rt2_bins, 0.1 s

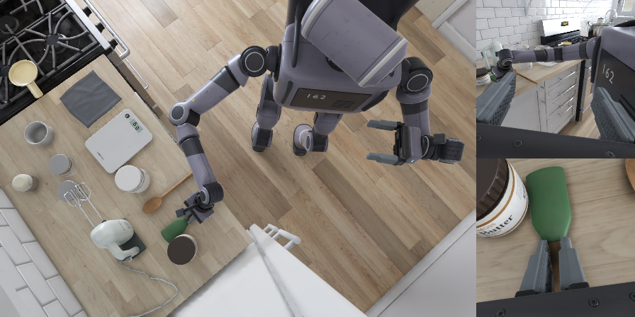R 568 -432 18, 42 -42 -81, -71 -70 0, 15. L 288 107 295, -7 -99 -7, -98 9 -19, 94. Camera 520 -260 1076, -18 -1 -98, -10 100 0

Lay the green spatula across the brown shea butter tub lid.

0 127 127 137 128 128 128 255 128 128 128 128 128 128 0
